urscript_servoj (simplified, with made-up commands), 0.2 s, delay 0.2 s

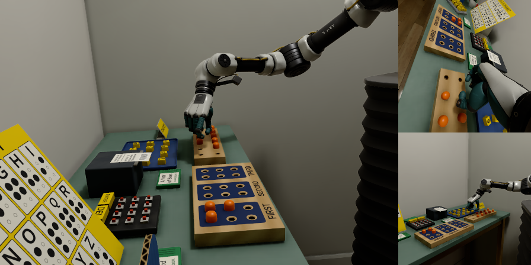R joints 5 55 90 79 -66 -41, 439 -465 70, 0 0 -100, 80 60 0, 16, tips 18 25 107, 17 69 108, 7 44 74, -10 40 66, -22 39 59. Torso joints 414. Base. Camera 945 370 365, -49 -83 -27, -85 52 -6
servoj([0.0941, 0.9686, 1.5721, 1.3713, -1.1464, -0.7117])
rq_move(213)
set_thumb([0.018, 0.025, 0.107])
set_index([0.017, 0.069, 0.108])
set_middle([0.007, 0.044, 0.074])
set_ring([-0.010, 0.040, 0.066])
set_little([-0.022, 0.039, 0.059])
set_torso([0.414])
set_base([0.000, 0.000, 0.0000])

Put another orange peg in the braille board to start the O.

servoj([-0.2785, 1.2940, 1.6035, 1.7560, -0.7837, -0.8157])
set_thumb([0.017, 0.025, 0.107])
set_index([0.018, 0.069, 0.108])
set_little([-0.021, 0.039, 0.059])
set_base([0.000, 0.000, -0.0001])
